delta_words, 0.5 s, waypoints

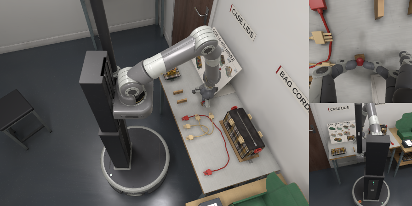R 331 1317 863, 0 100 0, -9 0 100, 16, tips 0 -22 158, 30 113 167, 0 17 160, -30 115 165. Base. Camera 2164, -1 84 54, 100 1 0

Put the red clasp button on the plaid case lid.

R up 20 close 15t500502499i500498501m500498499r500495503 B500500500
